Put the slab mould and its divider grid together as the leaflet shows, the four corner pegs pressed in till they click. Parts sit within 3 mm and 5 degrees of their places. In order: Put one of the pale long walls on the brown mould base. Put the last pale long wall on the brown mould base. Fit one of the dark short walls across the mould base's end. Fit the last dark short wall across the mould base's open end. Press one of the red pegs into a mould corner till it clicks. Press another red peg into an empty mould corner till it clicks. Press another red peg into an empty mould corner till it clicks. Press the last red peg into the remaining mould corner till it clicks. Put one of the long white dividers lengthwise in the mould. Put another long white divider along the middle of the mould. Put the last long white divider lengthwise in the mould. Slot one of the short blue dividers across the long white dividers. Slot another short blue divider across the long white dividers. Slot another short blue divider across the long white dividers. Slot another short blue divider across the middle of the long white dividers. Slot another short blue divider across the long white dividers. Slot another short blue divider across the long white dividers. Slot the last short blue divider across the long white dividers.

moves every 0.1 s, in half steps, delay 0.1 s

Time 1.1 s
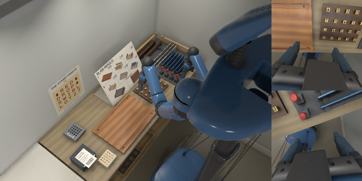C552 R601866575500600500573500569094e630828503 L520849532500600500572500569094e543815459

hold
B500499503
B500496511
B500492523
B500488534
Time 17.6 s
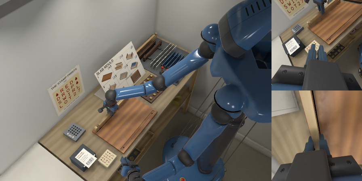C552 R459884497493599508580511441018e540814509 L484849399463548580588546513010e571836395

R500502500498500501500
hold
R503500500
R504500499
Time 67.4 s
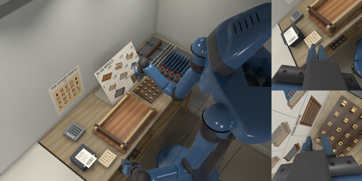C552 R511866571491596528600509500030e573847516 L485855397457562566588545515010e577849390

R528496606502522499500
R528496603502522499500
R528496603502522499500
R528494603500522500500
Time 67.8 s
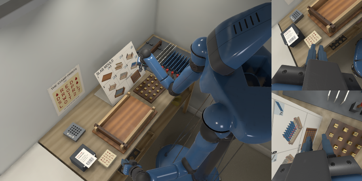C552 R517865591496596529598509485030e570845524 L485855397457562566588545515010e577849390

R527494604501522502500
R527496604503522500500
R526496602500522500500
R526494602500522500500
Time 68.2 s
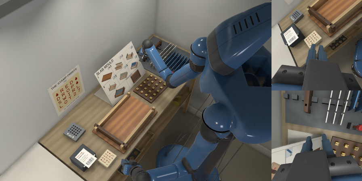C552 R525865617502596529594509466030e565837541 L485855397457562566588545515010e577849390

R524494604500522500500
R524496604496522498500
R524498601493522498500
R522498588492518496500
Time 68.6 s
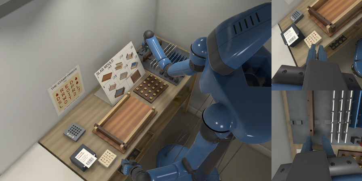C552 R530864637506596526588507453030e563829554 L485855397457562566588545515010e577849390

R516498574492516496500
R511496552493512498500
R507496531496506498500
R503498513
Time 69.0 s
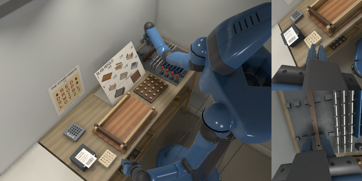C552 R535864654512598518581501441030e560810571 L485855398457562566588545515010e577849390

R501498504
hold
hold
hold
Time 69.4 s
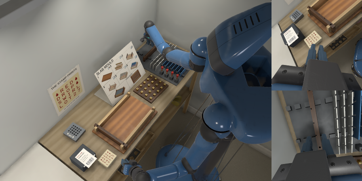C552 R535864655512598518581501441030e560810571 L485855397457562566588545515010e577849390

hold
R499500498
hold
R499500498
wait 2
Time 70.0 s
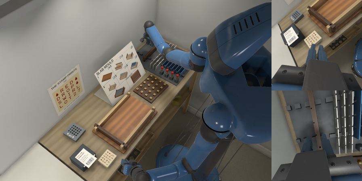C552 R535864655512598518581501441030e560810571 L485855397457562566588545515010e577849390

hold
R500504500 L500504500
R500516500e500516500 L500518500e500518500
R500534500e500534500 L500534500e500536500
R500544500e500542500 L500544500e500544500
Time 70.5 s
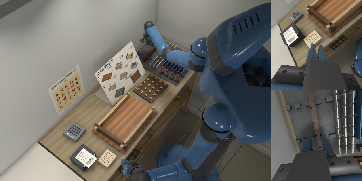C552 R535867655512598518581501441030e560814571 L485858397457562566588545515010e577853390

R500544500e500540500 L500544500e501542502
R500538500e500540500 L500538500e500540500
R500526500e500532500 L500524500e496534498
hold
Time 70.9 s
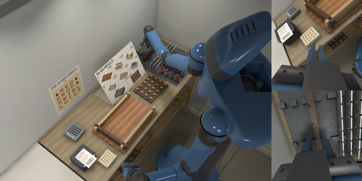C552 R535876655512598518581501441030e560822571 L485867398457562566588545515010e577861390

L502500499
hold
R502500499
hold
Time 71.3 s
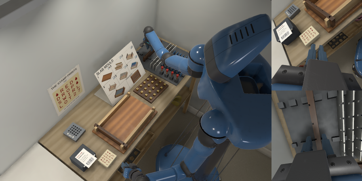C552 R535877655512598518581501441030e560822571 L485867397457562566588545515010e577862390

R500506500
R500522500
R500536500
R502544499
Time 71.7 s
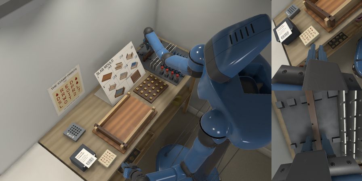C552 R535881655512598518581501441030e560822571 L485868397457562566588545515010e577862390

R502542499
R500530500
R500516500
hold
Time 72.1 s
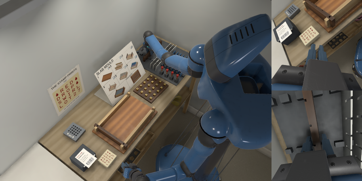C552 R535888655512598518581501441030e560822572 L485868398457562566588545515010e577862390

hold
R500500500
hold
hold
R500500500500500500470
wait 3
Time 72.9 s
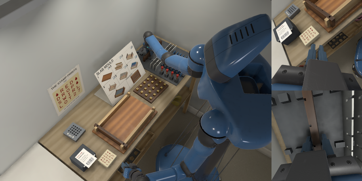C552 R535889655512598518581501441029e560822572 L485868397457562566588545515010e577862390

hold
hold
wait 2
R500498500 L500498500
R500488500e502490499 L500488500e500490500
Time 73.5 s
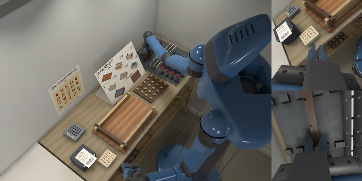C552 R535888655512598518581501441018e560822572 L485868397457562566588545515010e577862390

R500474500e500474500 L500474500e500474500
R500458500e500464500 L500462500e500462500
R502448499e500464497 L502452499e497458500
R502446499e502462499 L502448499e496458498
